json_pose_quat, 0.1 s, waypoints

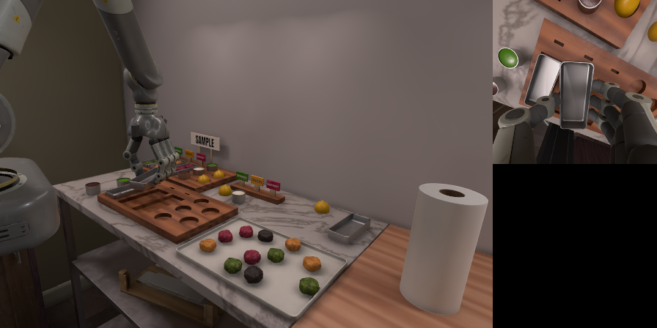R 453 240 93, 0 0 -100, 54 -84 0, 49, tips 0 -37 175, 30 36 178, 0 36 178, -30 36 178. Base. Camera 85 -621 392, 63 73 -28, 76 -65 3
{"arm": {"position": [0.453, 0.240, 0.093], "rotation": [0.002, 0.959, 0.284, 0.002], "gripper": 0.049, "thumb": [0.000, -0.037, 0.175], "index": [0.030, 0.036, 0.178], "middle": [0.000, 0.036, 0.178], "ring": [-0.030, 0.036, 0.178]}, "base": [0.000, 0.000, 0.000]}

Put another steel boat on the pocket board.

{"arm": {"position": [0.447, 0.197, 0.092], "rotation": [0.004, 0.984, 0.177, 0.001], "gripper": 0.035, "thumb": [0.000, -0.010, 0.167], "index": [0.030, 0.020, 0.175], "middle": [0.000, 0.020, 0.175], "ring": [-0.030, 0.020, 0.175]}}
